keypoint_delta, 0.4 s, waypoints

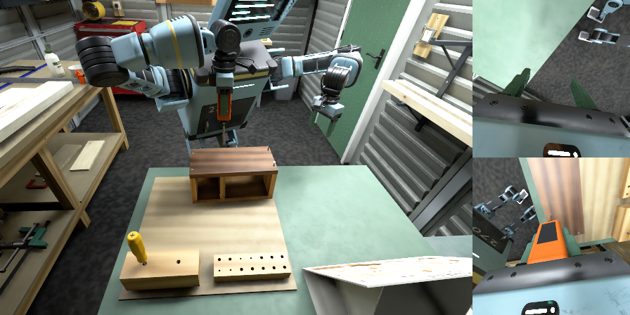R -26 328 660, 0 100 1, 7 1 -100, 42. L 361 463 782, 0 100 0, -51 0 86, 80. Base. Camera 1461, 3 63 78, 100 -4 0

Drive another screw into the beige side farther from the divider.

R599490510503500490501500510 L500500500500500499501500499 B500500500
